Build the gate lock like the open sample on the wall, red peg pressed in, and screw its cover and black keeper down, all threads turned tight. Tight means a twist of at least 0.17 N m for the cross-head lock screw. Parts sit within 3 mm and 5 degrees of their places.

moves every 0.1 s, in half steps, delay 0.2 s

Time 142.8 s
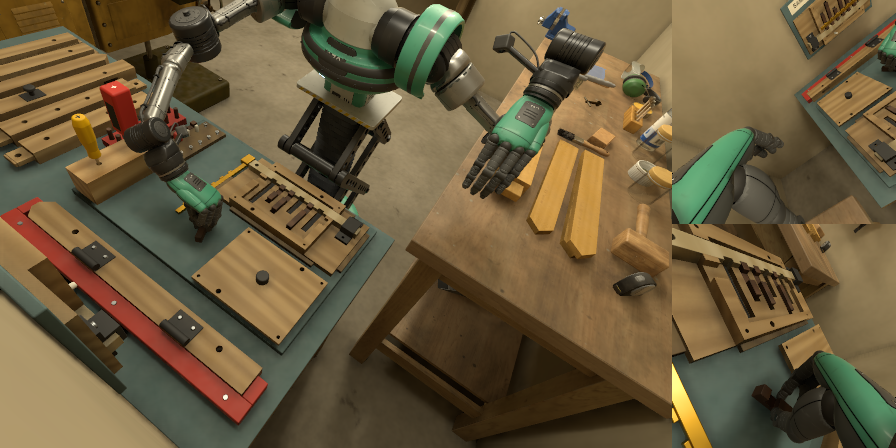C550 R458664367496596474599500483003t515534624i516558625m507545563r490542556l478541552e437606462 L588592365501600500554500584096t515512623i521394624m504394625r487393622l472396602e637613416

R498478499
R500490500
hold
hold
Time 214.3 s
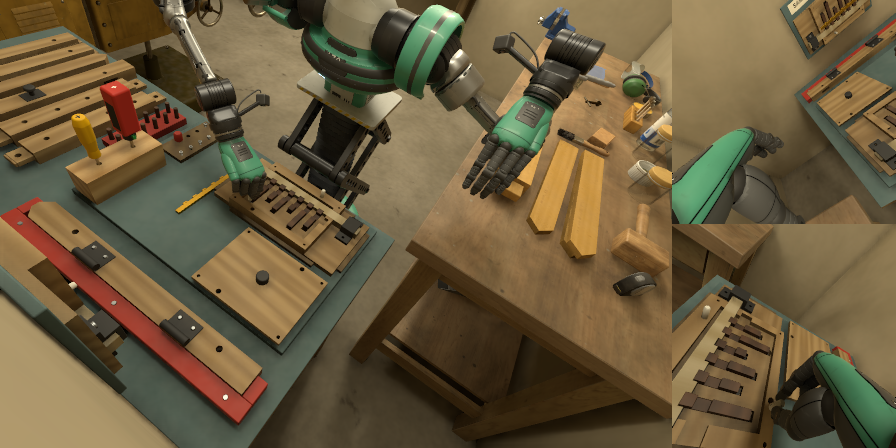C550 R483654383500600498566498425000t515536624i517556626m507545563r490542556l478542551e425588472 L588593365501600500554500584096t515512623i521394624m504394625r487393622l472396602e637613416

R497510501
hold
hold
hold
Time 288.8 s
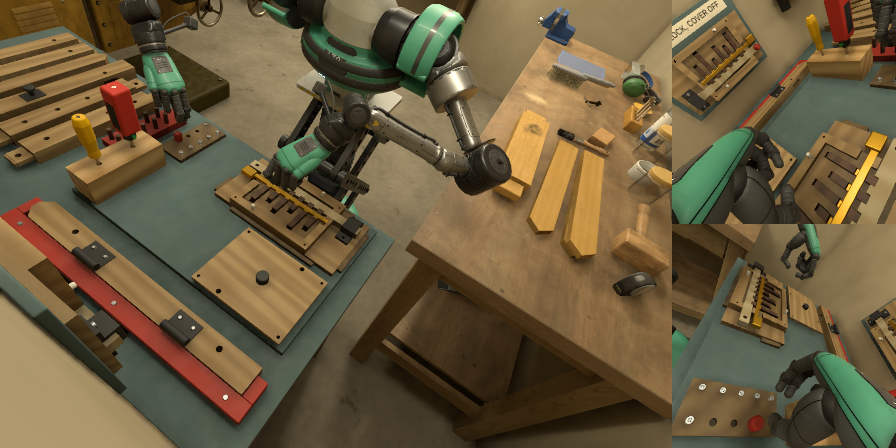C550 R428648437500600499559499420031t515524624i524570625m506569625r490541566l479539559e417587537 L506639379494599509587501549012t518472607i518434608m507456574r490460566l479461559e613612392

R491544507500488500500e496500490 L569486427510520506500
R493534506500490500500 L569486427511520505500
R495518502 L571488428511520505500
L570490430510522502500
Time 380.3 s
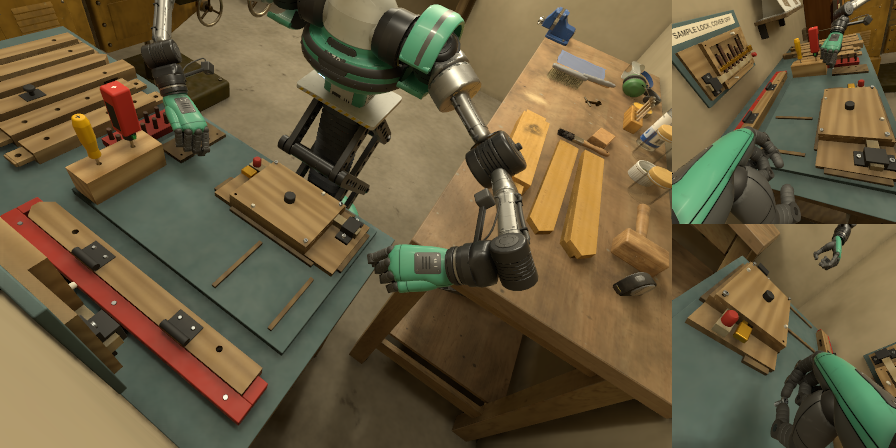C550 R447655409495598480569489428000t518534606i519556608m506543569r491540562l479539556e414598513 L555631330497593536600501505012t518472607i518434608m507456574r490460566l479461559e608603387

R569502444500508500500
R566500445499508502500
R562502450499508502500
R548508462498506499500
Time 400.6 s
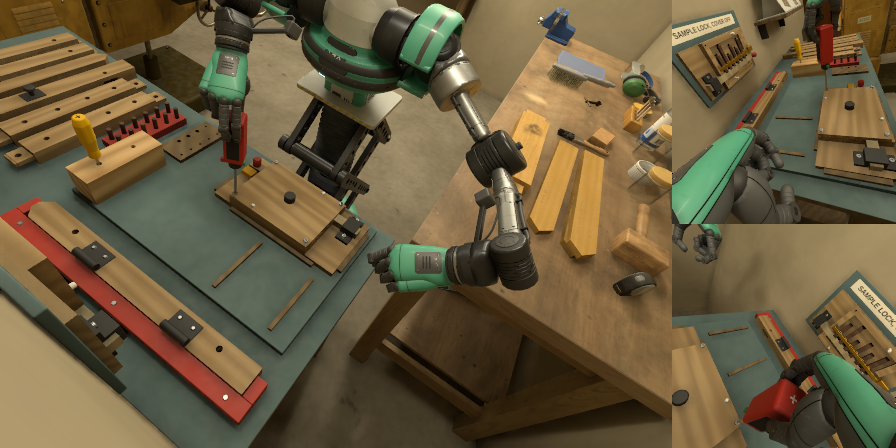C550 R473612389501600499495499400036t515521624i523572625m506572625r490543556l478541551e421578480 L555631330497593536600501505012t518472607i518434608m507456574r490460566l479461559e608603387

hold
hold
hold
hold
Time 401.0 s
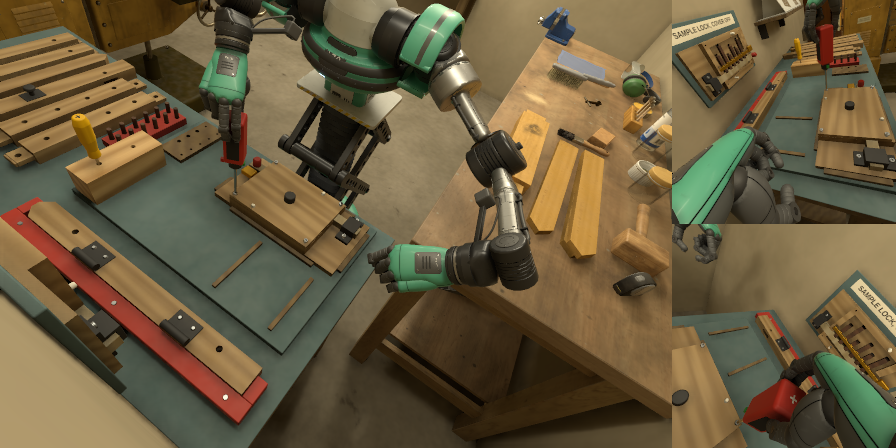C550 R473612389501600499495499400036t515521624i523572625m506572625r490543556l478541551e421578480 L555631330497593536600501505012t518472607i518434608m507456574r490460566l479461559e608603387

hold
R500514500
hold
hold
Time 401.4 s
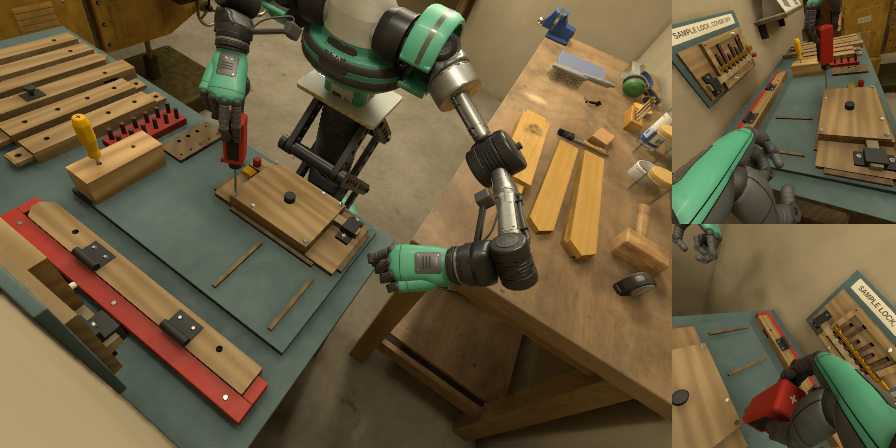C550 R473612389501600499494499400036t515521624i523572625m506572625r490543556l478541551e421578480 L555631330497593536600501505012t518472607i518434608m507456574r490460566l479461559e608603387

hold
R497514501
hold
hold
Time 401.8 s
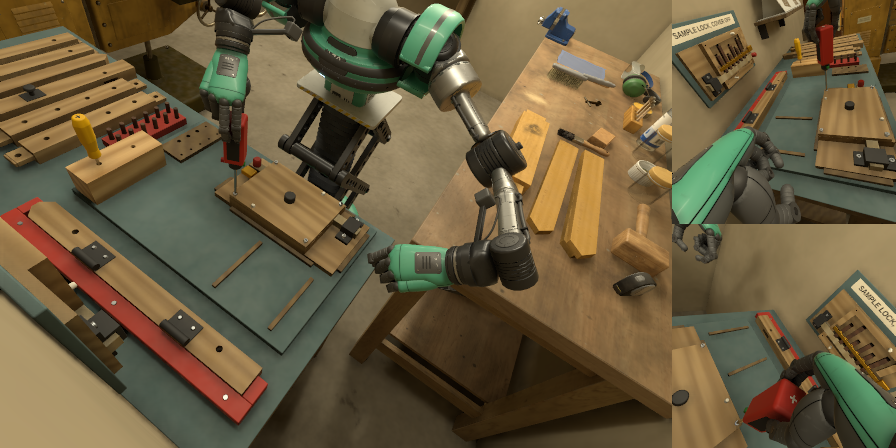C550 R473613389501600499494499400036t515521624i523572625m506572625r490543556l478541551e421578480 L555631330497593536600501505012t518472607i518434608m507456574r490460566l479461559e608603387

hold
hold
hold
hold
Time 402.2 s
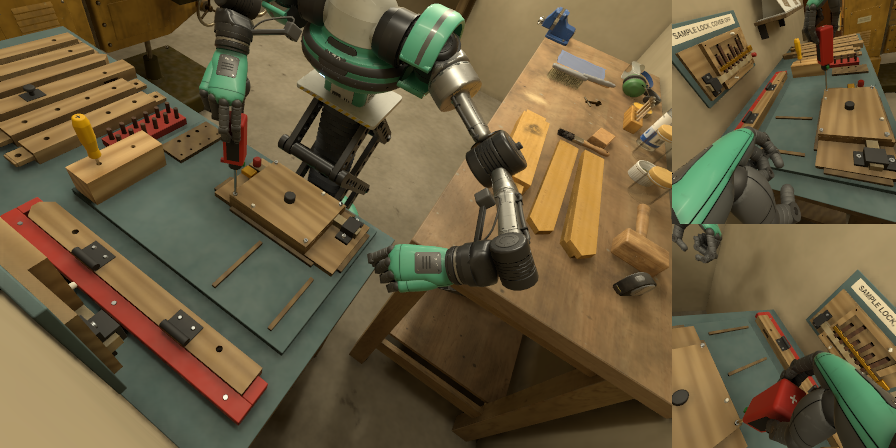C550 R473613389501600499495499400036t515521624i523572625m506572625r490543556l478541551e421578480 L555631330497593536600501505012t518472607i518434608m507456574r490460566l479461559e608603387

Rt509529492
Rt516530492
Rt523530492i497490498m498483495
Rt524530492
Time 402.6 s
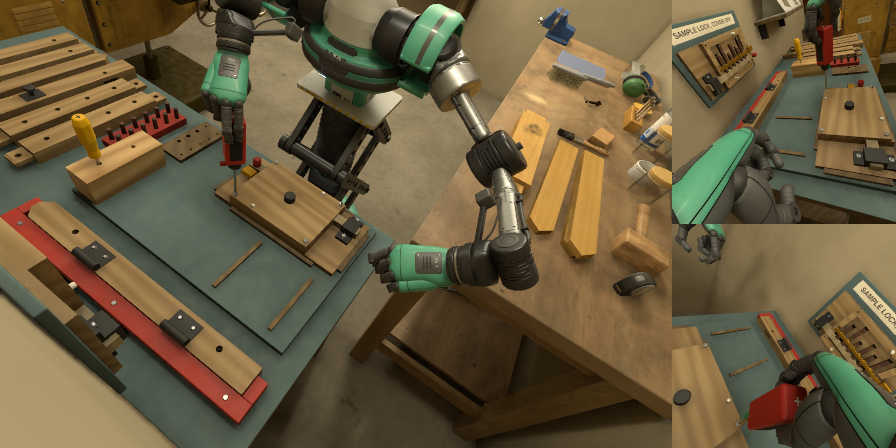C550 R473613389501600499496499400034t502522623i524568624m508574625r490543556l478541551e421579480 L556631330497593536600501505012t518472607i518434608m507456574r490460566l479461559e608603387

Rt525530491i497490497
hold
R496510500503502499500
R497502501503492499500
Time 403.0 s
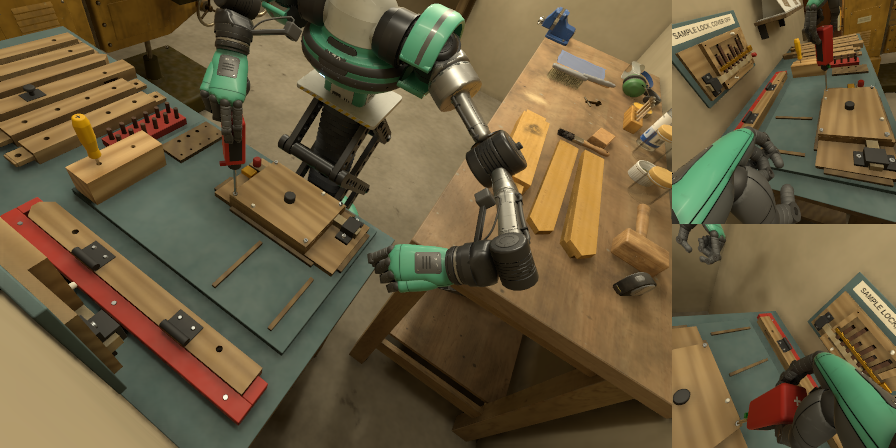C550 R473613389501600499497499400035t504521623i523568625m509574625r490543556l478541551e421579481 L555631330497593536600501505012t518472607i518434608m507456574r490460566l479461559e608603387

R497492501502480501500t524531491m497482495
R498490499500472500500
R500490500500470500500
R501490503498470499500
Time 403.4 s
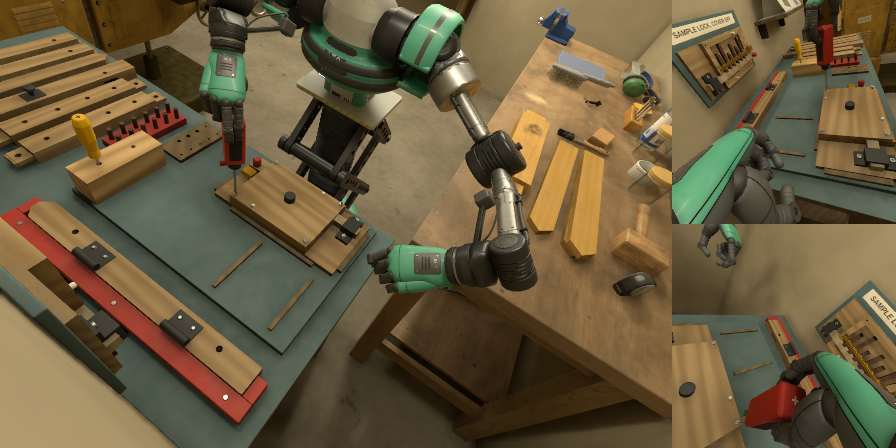C550 R473612389501600500513500401036t511520624i523570625m508573626r490543556l478541551e420580482 L555631330497593536600501505012t518472607i518434608m507456574r490460566l479461559e608603387

R504488502498470499500e499500502
R504486502500470500500t514531489i498486496m498485494
R504486502500470500500
R502486501499470497500t508531490m499487495
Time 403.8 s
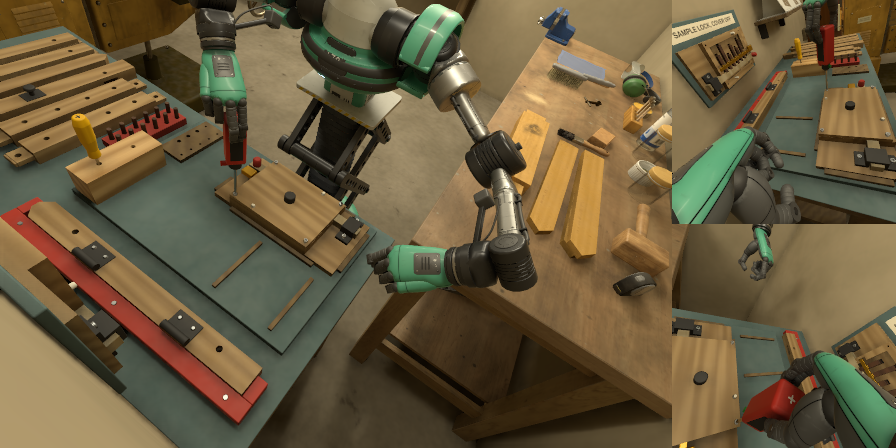C550 R473612389501600500538500407036t520520625i522572625m506571626r490543556l478541551e420582482 L555631330497593536600501505012t518472607i518434608m507456574r490460566l479461559e608603387

R501484503499472497500t504530490
R501484503500484500500t501530491m500489496
Rt497529491i500484496
R501500503
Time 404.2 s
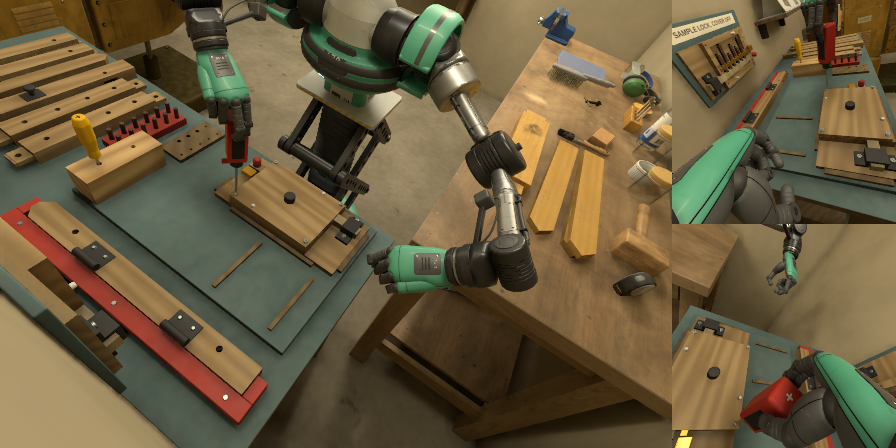C550 R473610389501600500555499417034t527522624i521573625m506569625r490543556l478541551e420583481 L555631330497593536600501505012t518472607i518434608m507456574r490460566l479461559e608603387

Rt494528491
hold
Rt494528491
R501496503
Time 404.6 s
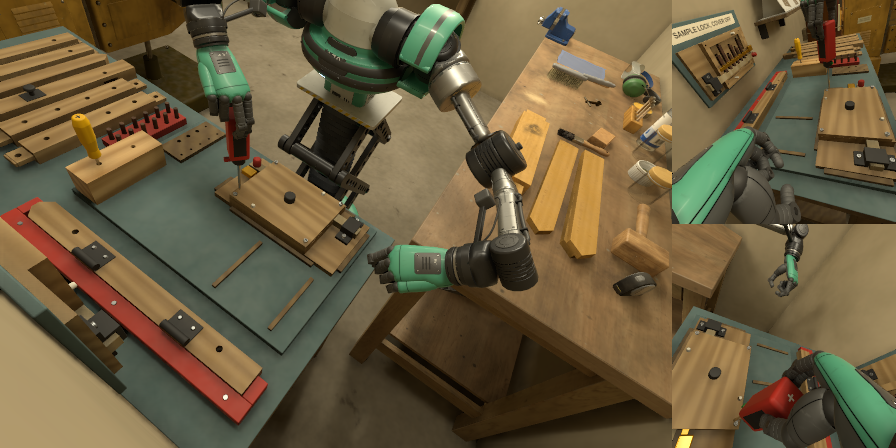C550 R473610389501600501555500416035t523521624i521573625m506570625r490543556l478541551e420583481 L555631330497593536600501505012t518472607i518434608m507456574r490460566l479461559e608603387

R506486511500504500500
R515478521500512500500
R524480540500522500500t498528491i500484496m500487495
R533488555499530502500
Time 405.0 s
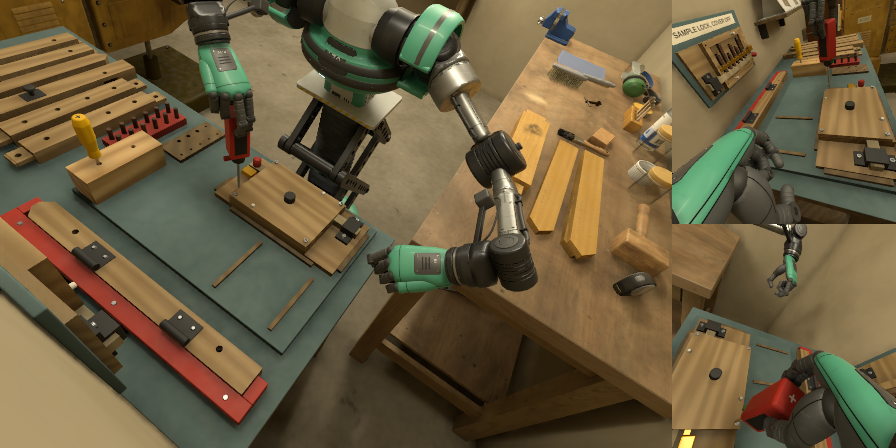C550 R474608392501600500551500414036t519521624i522573625m506571625r490543556l478541551e420582482 L555631330497593536600501505012t518472607i518434608m507456574r490460566l479461559e608603387

R537492563499534502500e488476534
R539492564499536502500e493468527
R539492562500536500500
R537492561502536501500
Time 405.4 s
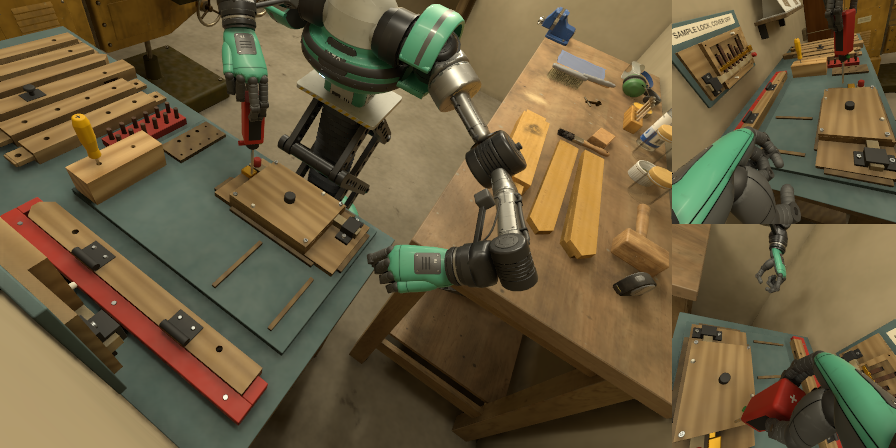C550 R483606406500600499525499403036t516521624i523572625m506572625r490543556l478541551e418577489 L555631330497593536600501505012t518472607i518434608m507456574r490460566l479461559e608603387

R536492558502534501500
R533494555499532502500
R527500546500526500500t500528492m499485495
R519506532502518501500
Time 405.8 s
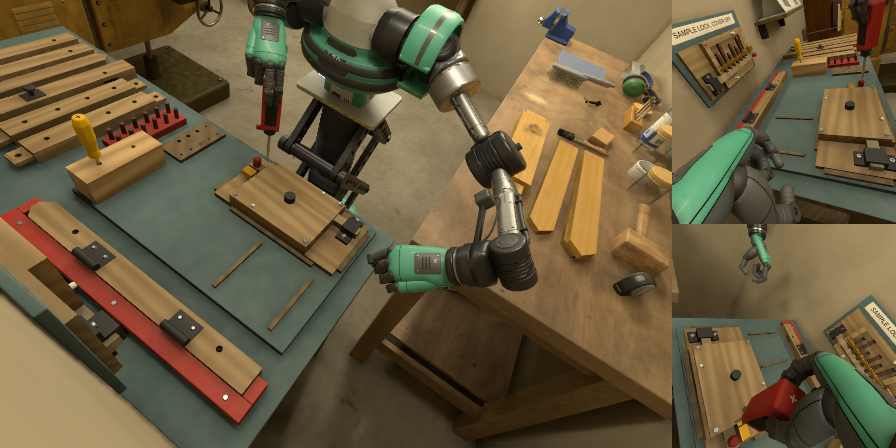C550 R490605417499600499503499400036t516521624i523572625m506572625r490543556l478541551e418572489 L555631330497593536600501505012t518472607i518434608m507456574r490460566l479461559e608604387

R510512517502510501500
R505512504
R500506500
hold
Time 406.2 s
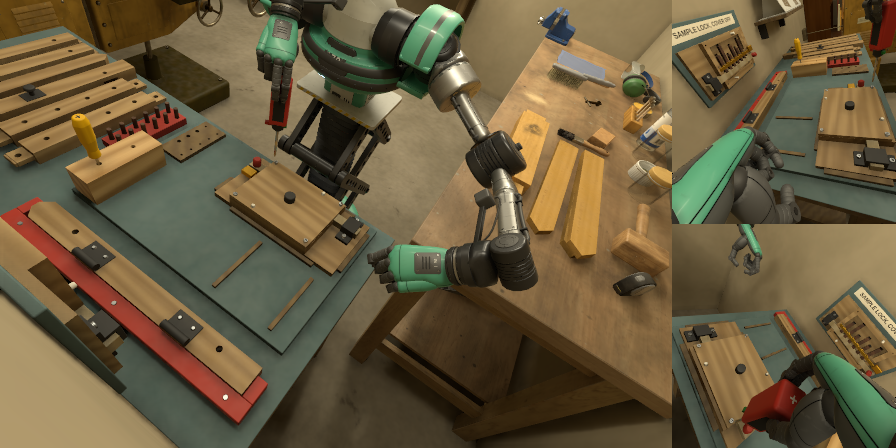C550 R492608421499600499494499400036t515521624i523572625m506572625r490543556l478541551e419571488 L555631330497593536600501505012t518472607i518434608m507456574r490460566l479461559e608604387

hold
R502498501
Rt501529491i499486497
R503500499
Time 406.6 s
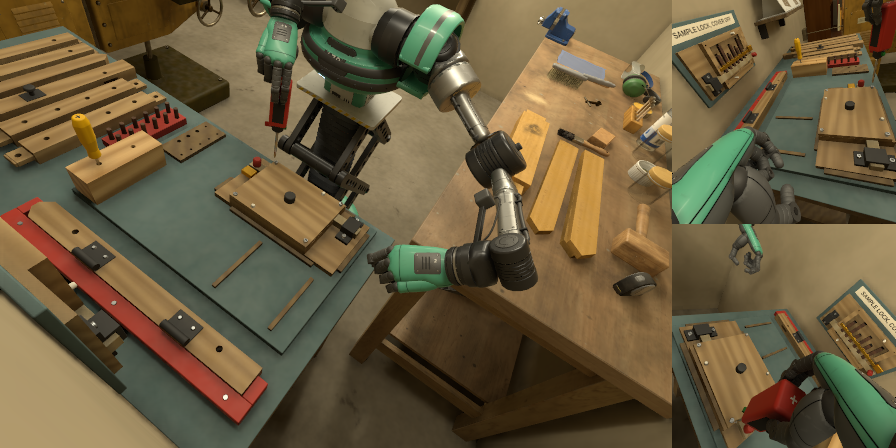C550 R492608422499600499494499400036t515521624i523572625m506572625r490543556l478541551e419571488 L555631330497593536600501505012t518472607i518434608m507456574r490460566l479461559e608604387

R505504498
R505506498
R505504498
R504502500
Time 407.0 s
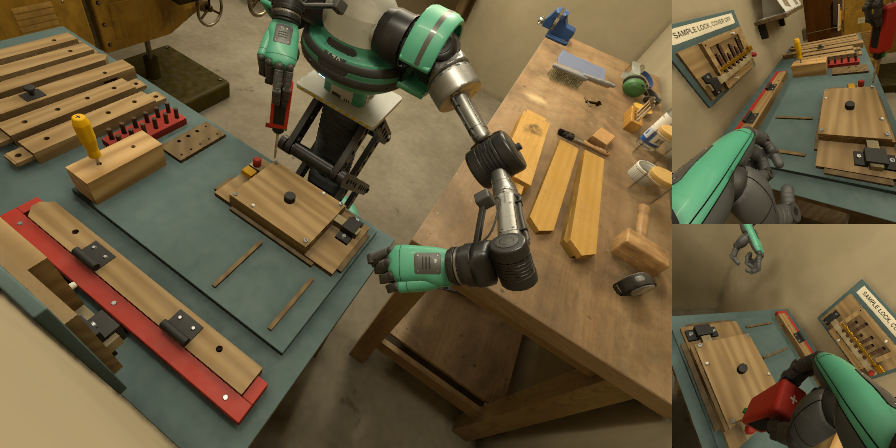C550 R493610421499600499494499400036t514521624i523572625m506572626r490543556l478541551e420571486 L555631330497593536600501505012t518472607i518434608m507456574r490460566l479461559e608604387

R504502500
hold
hold
hold
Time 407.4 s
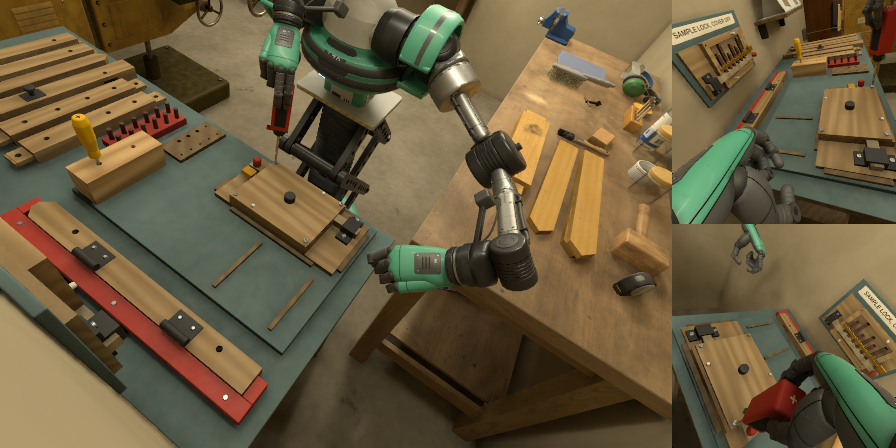C550 R494610421499600499494499400036t514521624i523572625m506572626r490543556l478541551e420571485 L555631330497593536600501505012t518472607i518434608m507456574r490460566l479461559e608604387

R500498500
R498500499
R498504499
R500504500
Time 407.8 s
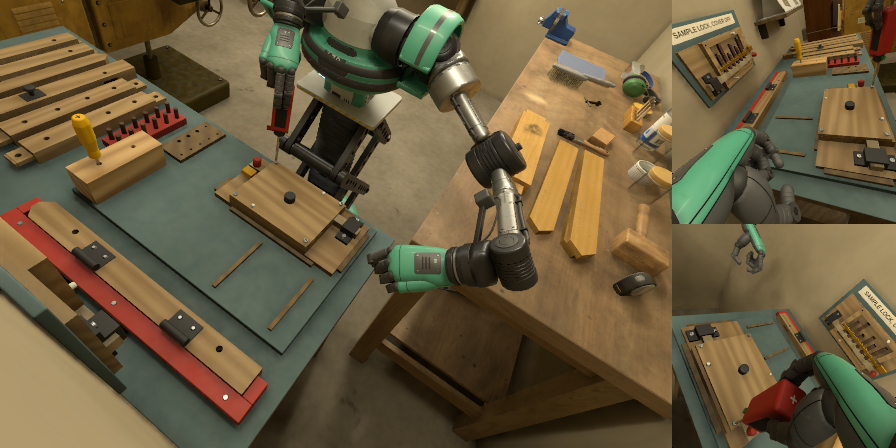C550 R494611421499600499494499400036t514521624i523572625m506572626r490543556l478541551e420571485 L555631330497593536600501505012t518472607i518434608m507456574r490460566l479461559e608604387

R501502503
hold
hold
R500500500
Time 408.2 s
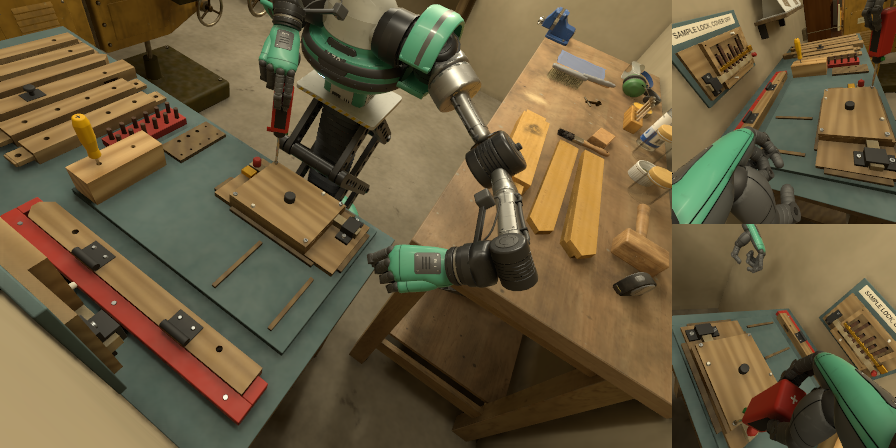C550 R494611421499600499494499400036t514521624i523572625m506572625r490543556l478541551e420572486 L555631330497593536600501505012t518472607i518434608m507456574r490460566l479461559e608603387

hold
R500504500
R500508500
R499512502t503529492
R499514502
hold
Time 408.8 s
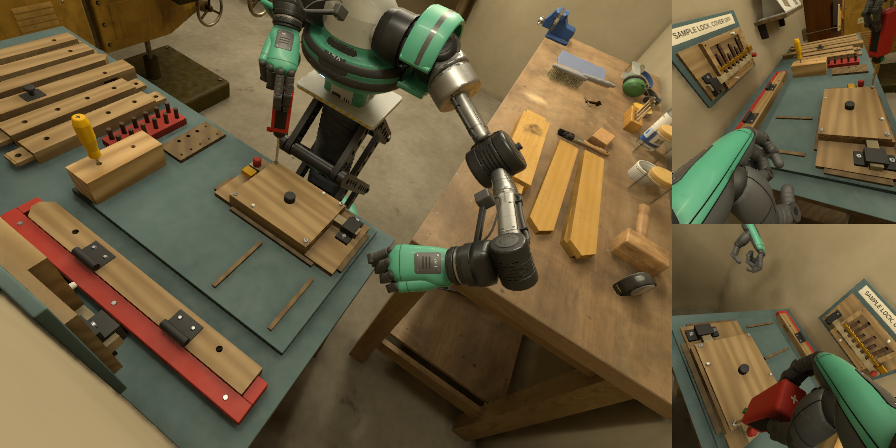C550 R494612420499600499494498400036t513521624i523571625m506572625r490543556l478541551e420572486 L555631330497593536600501505012t518472607i518434608m507456574r490460566l479461559e608603387

hold
R500514500
hold
R499514502t505529492
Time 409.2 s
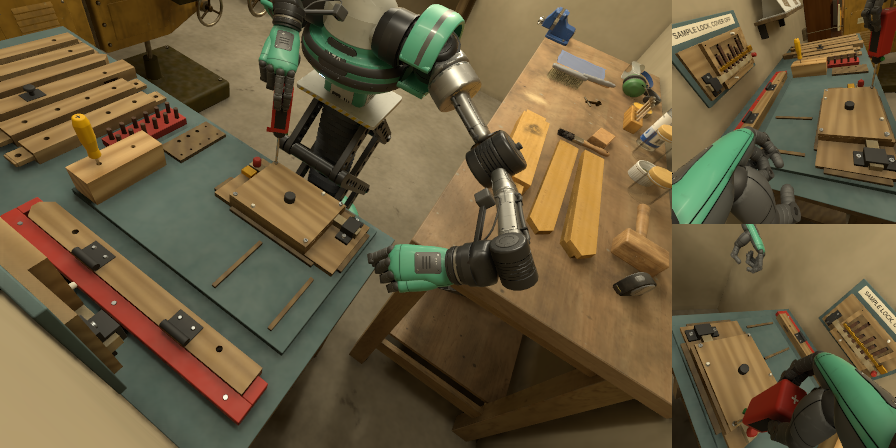C550 R494612420499600498495498400036t513521624i523571625m506572625r490543556l478541551e420572485 L555631330497593536600501505012t518472607i518434608m507456574r490460566l479461559e608604387

hold
hold
R499514502
hold
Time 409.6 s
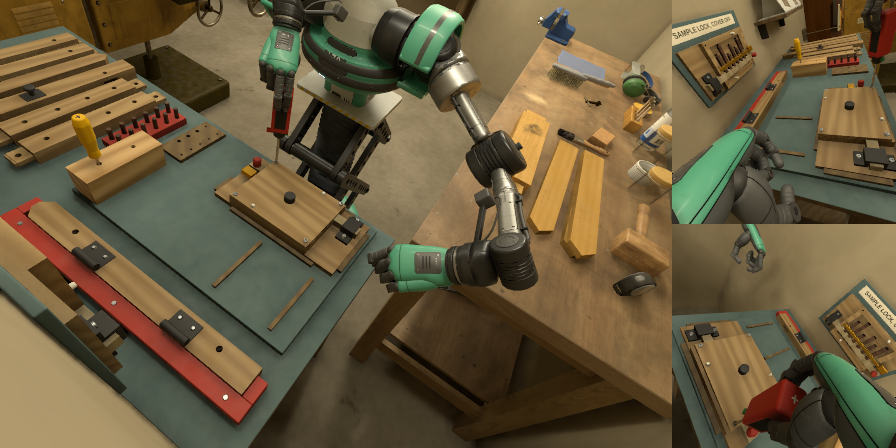C550 R494612420499600499495499400036t514521624i523571625m506572625r490543556l478541551e420572485 L555631330497593536600501505012t518472607i518434608m507456574r490460566l479461559e608604387

hold
hold
hold
R499512502
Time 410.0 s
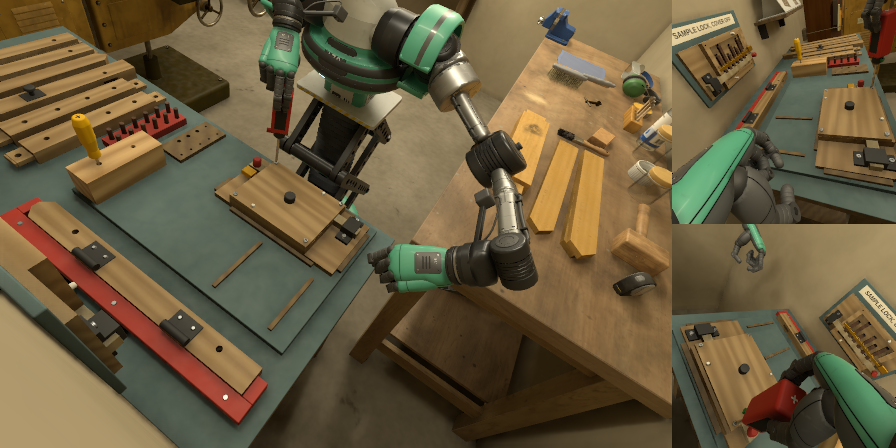C550 R494612420499600499495499400036t514521624i523571625m506572625r490543556l478541551e420572485 L555631330497593536600501505012t518472607i518434608m507456574r490460566l479461559e608604387

hold
R499512502
Rt505529492
hold
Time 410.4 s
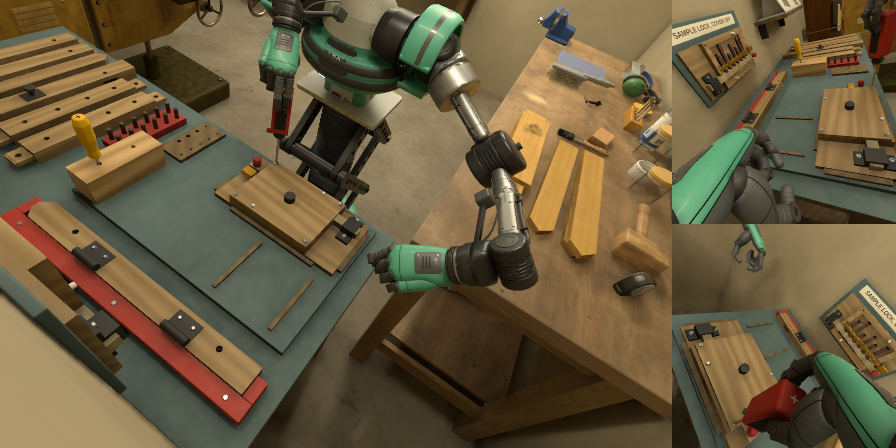C550 R494612420499600499495499400036t514521624i523571625m506572625r490543556l478541551e420573486 L555631330497593536600501505012t518472607i518434608m507456574r490460566l479461559e608604387

R501512503
hold
R499512502
hold
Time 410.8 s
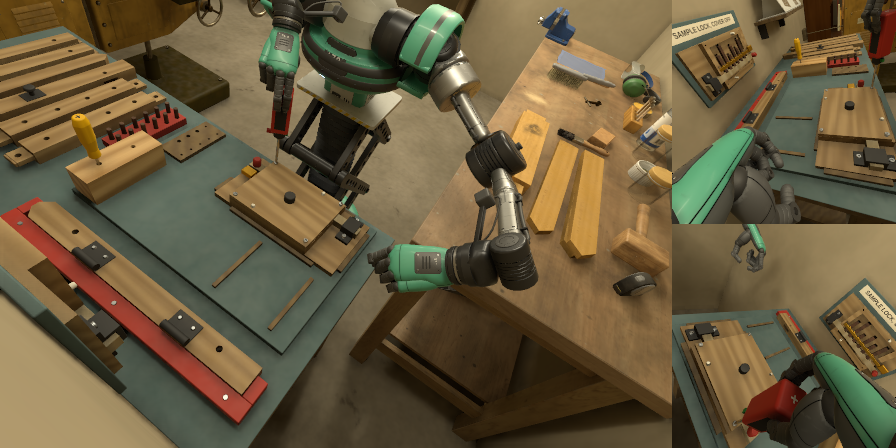C550 R494613421499600499495499400036t514521624i523571625m506572625r490543556l478541551e420573485 L555631330497593536600501505012t518472607i518434608m507456574r490460566l479461559e608604387

R499512502
Re499498502
hold
R500512500
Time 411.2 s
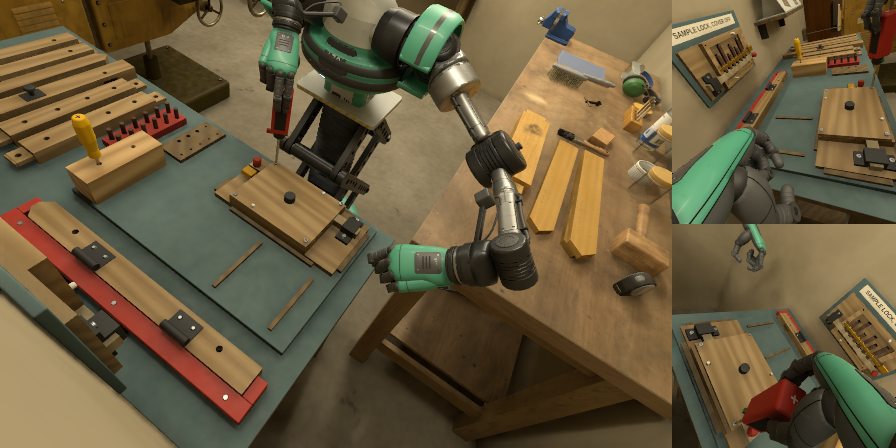C550 R494613420499600499495499400036t514521624i523571625m506572625r490543556l478541551e420572486 L555631330497593536600501505012t518472607i518434608m507456574r490460566l479461559e608603387

hold
R499512502
hold
hold
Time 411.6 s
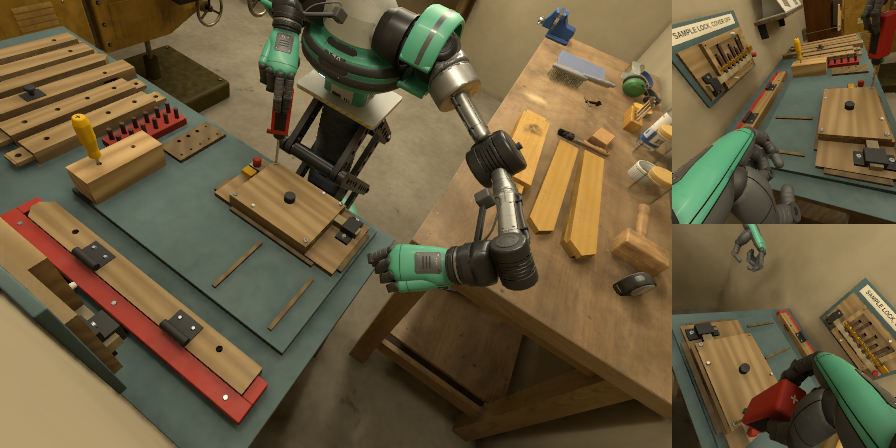C550 R494613420499600499495499400036t514521624i523571625m506572625r490543556l478541551e420572486 L555631330497593536600501505012t518472607i518434608m507456574r490460566l479461559e608603387

hold
Rt506529492
R499512502t513529492i499488497m499483494
Rt523530492i499492498m497482494
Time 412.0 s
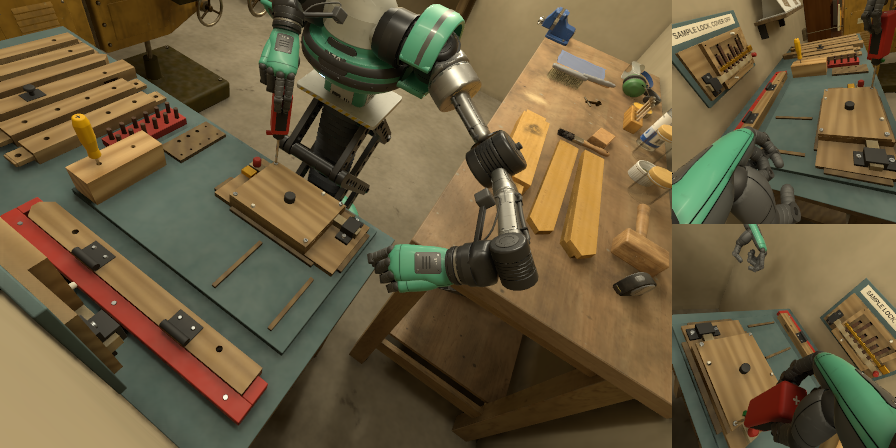C550 R494613421499600499496499400035t502521623i523567625m508574625r490543556l478541551e420572486 L555631330497593536600501505012t518472607i518434608m507456574r490460566l479461559e608603387

hold
Rt525531491m497482494
hold
hold
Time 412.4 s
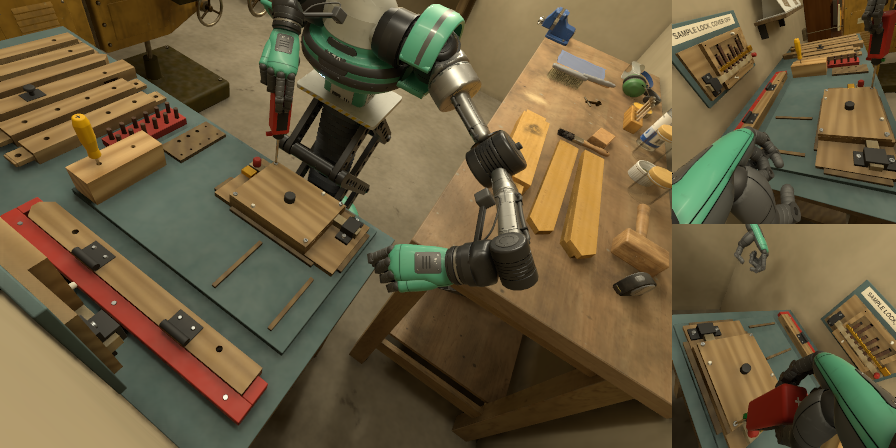C550 R494613421499600498496498400035t503521623i524567624m508574625r490543556l478541551e419572486 L555631330497593536600501505012t518472607i518434608m507456574r490460566l479461559e608603387

Rt525531491i498491498
hold
hold
hold
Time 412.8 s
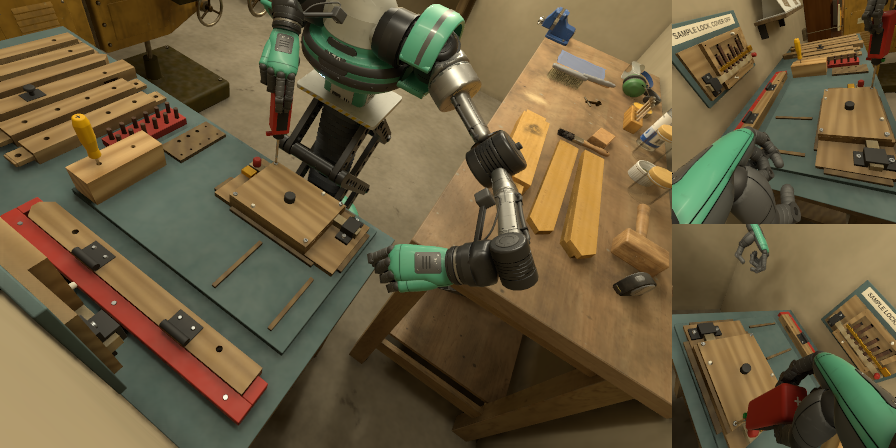C550 R494613421499600498497498400035t504521623i524568625m508574625r490543556l478541551e419572486 L555631330497593536600501505012t518472607i518434608m507456574r490460566l479461559e608603387

R500502500503492499500
R499494502503478499500
R499492502500474500500i497489497
R501492503498472499500
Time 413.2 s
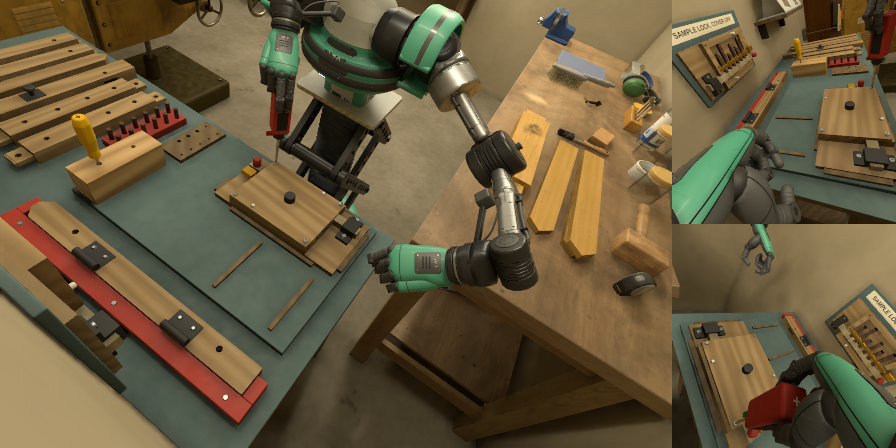C550 R494613421499600500507500400036t509520624i524569625m507573625r490543556l478541551e418574488 L555631330497593536600501505012t518472607i518434608m507456574r490460566l479461559e608603387

R502490501498472499500
R502488501500472500500
R502488501500472500500
R504486502498472499500t512532490m499486495e495504513
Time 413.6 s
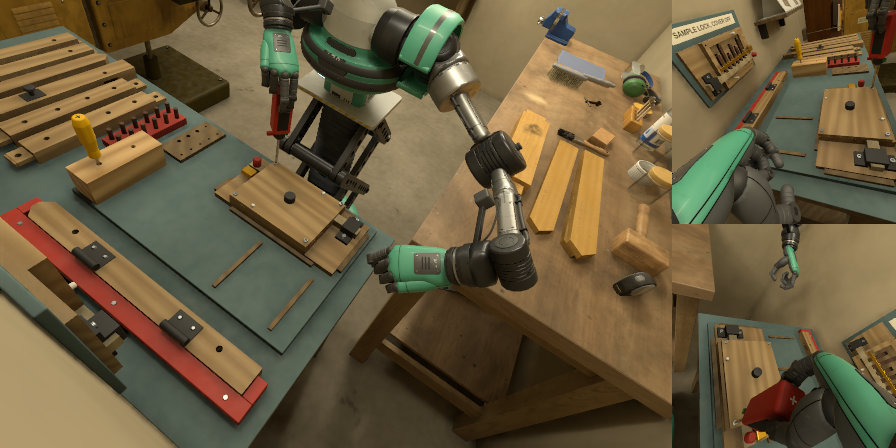C550 R494613421499600500533500406036t519520625i522571625m506571625r490543556l478541551e417577492 L555631330497593536600501505012t518472607i518434608m507456574r490460566l479461559e608603387

R503486503498472499500e498500510
R501486503500472500500t506530490i500485496
R501486503501484498500
R501486503501496498500t500529491
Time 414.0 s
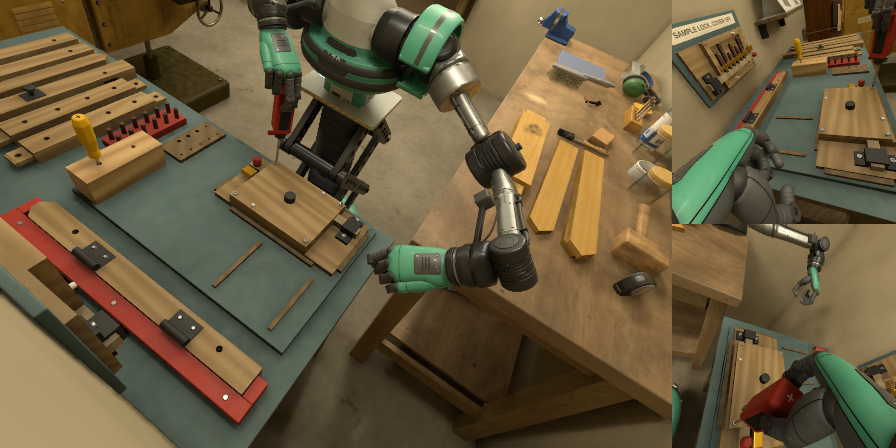C550 R494611421499600499553499415034t528522624i521573626m505569625r490543556l478541551e416579494 L555631330497593536600501505012t518472607i518434608m507456574r490460566l479461559e608603387

Rt495528492i500483496m500490496
Rt493527492
Rt492528492
hold
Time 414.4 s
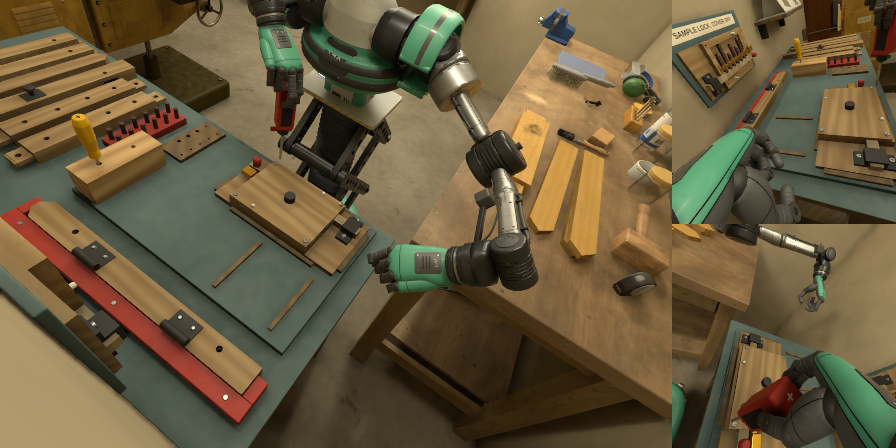C550 R494610421500600499553499415034t527522624i522573626m505569625r490543556l478541551e416578494 L555631330497593536600501505012t518472607i518434608m507456574r490460566l479461559e608603387

R502496501t494528492
R511484494500504500500
R524474484500510500500t496528491i500484496m501487495
R551480467500520500500
